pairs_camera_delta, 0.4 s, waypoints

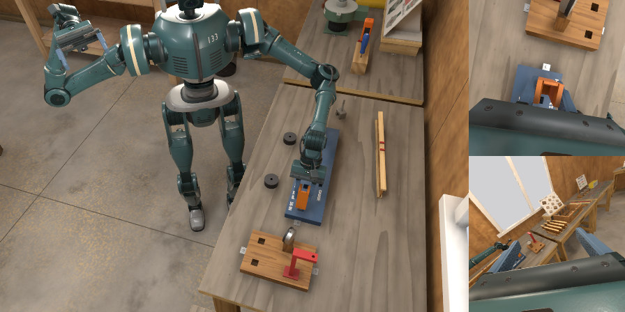R -430 -288 1038, 49 76 -43, -87 45 -21, 110. L 234 137 1222, -10 89 45, -95 -22 23, 36. Base. Camera 1128, -4 -66 -75

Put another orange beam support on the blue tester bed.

R: position x=+0 y=+0 z=+0 | L: position x=+1 y=+7 z=+7 rotation rx=-0.1 ry=+0.0 rz=+0.0 grip=-36 | base forward=+0 left=+0 turn_left=+0.0
